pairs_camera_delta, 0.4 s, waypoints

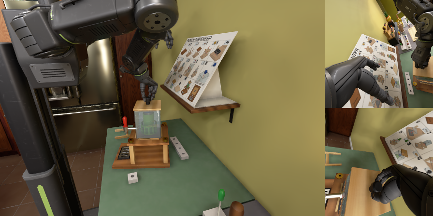R -70 -45 747, -3 96 28, 59 -21 78, 25, tips 13 21 104, 20 59 105, 5 59 105, -8 35 48, -18 35 43. L 2 -315 810, 2 93 36, -73 -23 65, 79, tips 12 7 104, 20 -86 105, 6 -85 105, -8 -33 55, -18 -33 50. Base. Camera 549, -2 -93 -36

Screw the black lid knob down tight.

R: position x=+2 y=-1 z=+0 rotation rx=+0.8 ry=+8.6 rz=+3.0 grip=-15 thumb thumb_x=+1 thumb_y=+16 thumb_z=-5 index index_x=-1 index_y=-9 index_z=-2 middle middle_x=+0 middle_y=-9 middle_z=-3 ring ring_x=-1 ring_y=+1 ring_z=+0 little little_x=+0 little_y=+0 little_z=+0 | L: position x=+1 y=+0 z=+0 rotation rx=+0.1 ry=+0.0 rz=+0.1 grip=+1 thumb thumb_x=+0 thumb_y=-1 thumb_z=+0 index index_x=+0 index_y=+0 index_z=+0 middle middle_x=+0 middle_y=+0 middle_z=+0 ring ring_x=+0 ring_y=+0 ring_z=+0 little little_x=+0 little_y=+0 little_z=-1 | base forward=+0 left=+0 turn_left=+0.0
